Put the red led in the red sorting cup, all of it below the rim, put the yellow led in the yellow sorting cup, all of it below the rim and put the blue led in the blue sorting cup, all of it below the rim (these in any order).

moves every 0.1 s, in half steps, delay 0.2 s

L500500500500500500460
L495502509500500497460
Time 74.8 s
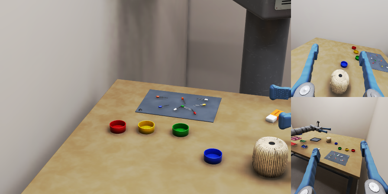C527 R511587626512507401403480487124e526603768 L565616468401508510511505599124e669615535

L485504522504500492460
L468508549506498482500
L449510577511498468460e528476513
L433514599513496456464e525476508
L427514610516494446500e512478496
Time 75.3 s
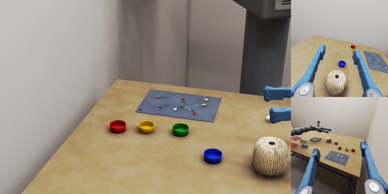C527 R511587626512507401403480487124e526603768 L562617473401513510511502599076e671614536

L423514612517492441500e496478475
L425516611518490437500e476474450
L425518611519486434500e450472425
L425520608518482432500e426456398
L427520607515478429500e397438375
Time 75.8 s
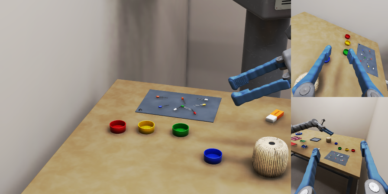C527 R511587626512507401403480487124e526603768 L547620495413549510504487599050e672609534

L428522606514476428500e371402358
L430526605511474430500e343366354
L433528602509474434500e320336368
L438532598507476438500e305310394
L443532589503476443500
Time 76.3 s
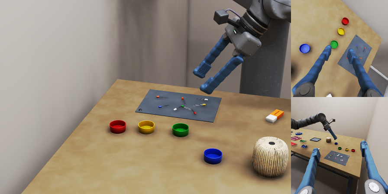C527 R511587626512507401403480487124e526603768 L532625517445583506481480596050e652595510

L448534582502476448500
L448542585500476449500
L446554592501478450500
L446568592499482457500e269384564
L449574584498486466500e298426574
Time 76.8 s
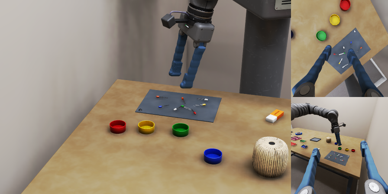C527 R511587626512507401403480487124e526603768 L520632535481598501459491591050e610554495

L462566561498490478500e357464561
L476552540e415494537
L486532521e463506514
Le490506503
hold
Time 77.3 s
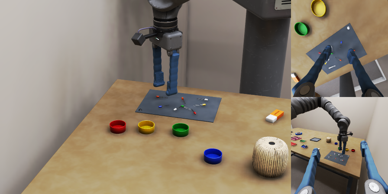C527 R511587626512507401403480487124e526603768 L512645549501600499450501587050e572538508

hold
hold
L492508496501500502463
L485518491
L480532488e476506509
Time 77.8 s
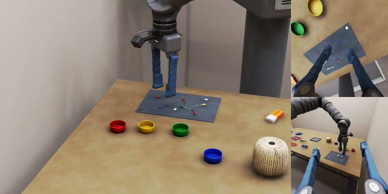C527 R511587626512507401403480487124e526603768 L511646550500600500450500587050e571539508

L478542489e467502516
L484548492
L492548496500500500500
L496540498
L500532500
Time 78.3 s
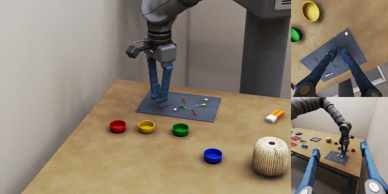C527 R511587626512507401403480487124e526603768 L508653548500600500450500587013e566540510

L500520500
hold
hold
hold
hold
L500506500500500500493
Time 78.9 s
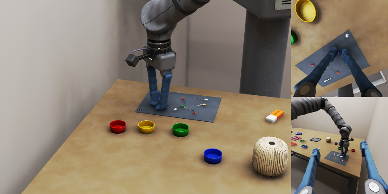C527 R511587626512507401403480487124e526603768 L508658548500600500450500587013e564543511

L500506500500500500493
L500506500500500500493
hold
hold
hold
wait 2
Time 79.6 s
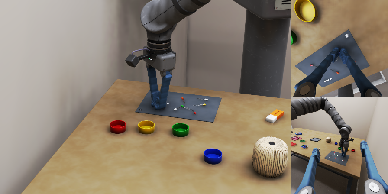C527 R511587626512507401403480487124e526603768 L508658548500600500450500587003e564543511

hold
hold
hold
hold
hold
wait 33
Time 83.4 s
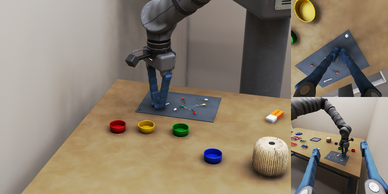C527 R511587626512507401403480487124e526603768 L507658548500600500450500587002e564543511

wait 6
L502500499500500500507
L502496499
L502492499
L500490500
hold
hold
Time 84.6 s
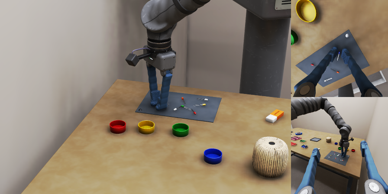C527 R511587626512507401403480487124e526603768 L508657548500600500451500587013e564542510

L500498500
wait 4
L500502503500506500500
L499506506500510500500
L499510506
L500512503
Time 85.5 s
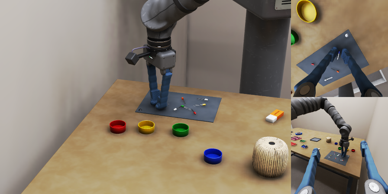C527 R511587626512507401403480487124e526603768 L508657548500600500452500588013e564542511

L500510500
hold
L500506500500500500487
hold
hold
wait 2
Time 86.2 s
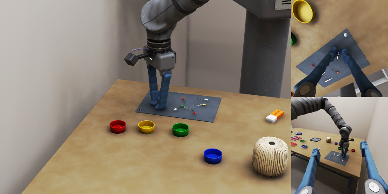C527 R511587626512507401403480487124e526603768 L508658548500600500454500589013e563542511

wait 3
L500500500500500500510
L500496500500500500507
L500492500
L500488500
hold
hold
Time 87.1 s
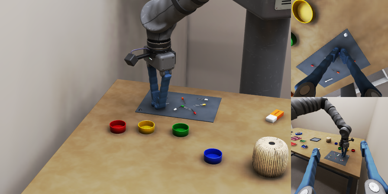C527 R511587626512507401403480487124e526603768 L508658548500600500454500589004e563542511

hold
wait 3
L502502496500494500500
L505506493500488500500
L505510493500486500500
L503512495
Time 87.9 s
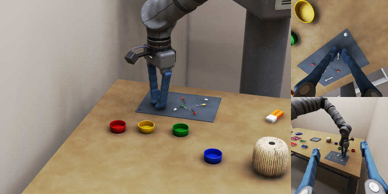C527 R511587626512507401403480487124e526603768 L508657548500600500453500588013e564542511

L502510499
hold
L500506500500500500494
L500506500500500500494
L500506500500500500494
hold
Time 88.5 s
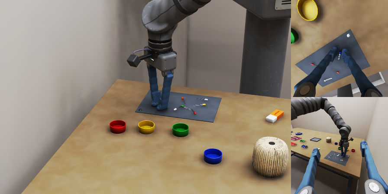C527 R511587626512507401403480487124e526603768 L508658547500600500449500586013e564542510

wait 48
L500502497
L500498497
L500494497
L500488500
L500480500
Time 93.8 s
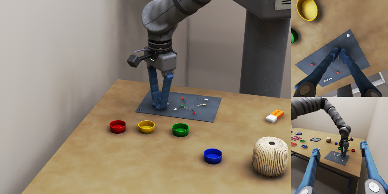C527 R511587626512507401403480487124e526603768 L508658547500600500449500586005e564542510

L500476500
L500480500
hold
hold
hold
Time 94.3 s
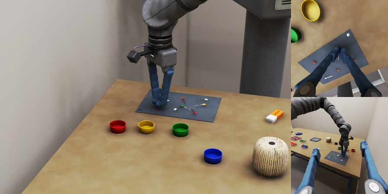C527 R511587626512507401403480487124e526603768 L508655547500600500449500586005e565540510

L500492500
L502484496
L511466478497498502500
L519454457492494506500e557478478
L535450428486490511500
L547456408481486515500
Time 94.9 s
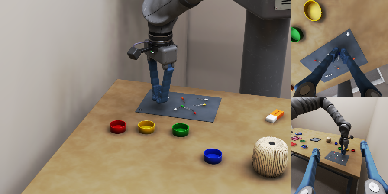C527 R511587626512507401403480487124e526603768 L509652546499600500448500586005e567539510

L554468395478484520500
L557478388475482523500
L560488386474480526500e631528462
L558494387474480526500
L555498392476480527500
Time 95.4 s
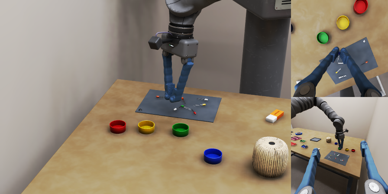C527 R511587626512507401403480487124e526603768 L518644529488598487441504580005e588536503

L551502400477482526500e625564480
L548508406479484525500e602536493
L548512406480484523500e576494506
L548516400480486523500e557466513
L550518399481486521500e547460517
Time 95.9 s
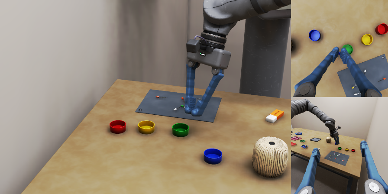C527 R511587626512507401403480487124e526603768 L529643507474592470430503571005e615547497

L548520406484488518500
L535518426490492513500
L523512448
L512508473497498502500
L506504488
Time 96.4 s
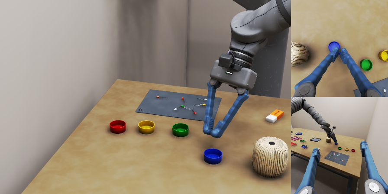C527 R511587626512507401403480487124e526603768 L538647488464583457424500565005e625541500

hold
hold
L500500500
hold
L496500495
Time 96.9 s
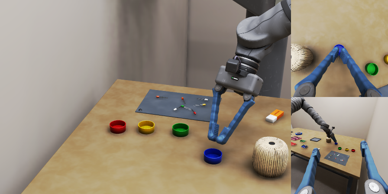C527 R511587626512507401403480487124e526603768 L539648485463582456423500564005e626540500

L493500491
L483502483
L477504475
L475508472
L480516475
L489522486
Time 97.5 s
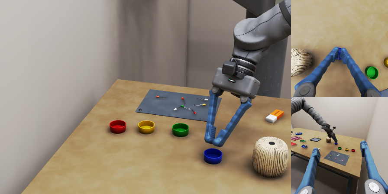C527 R511587626512507401403480487124e526603768 L537648482464582456423500564005e625542499

L498524497
L501520504
L505516506
hold
L502506503
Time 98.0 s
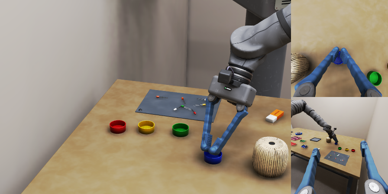C527 R511587626512507401403480487124e526603768 L535652480464582456423500564005e624548498

hold
hold
hold
L500500500500500500504
hold
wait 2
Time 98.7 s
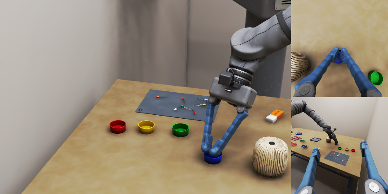C527 R511587626512507401403480487124e526603768 L535653480464582456423500564005e625549498

hold
hold
hold
hold
hold
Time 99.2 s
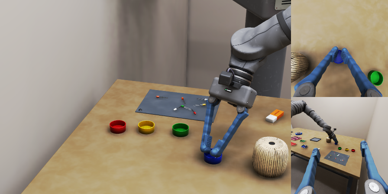C527 R511587626512507401403480487124e526603768 L535653480463582456423500564010e625549498

hold
L502486509500500500512
L502472519501496502500
L504458543512482506500e502462509
L506454565524464511500
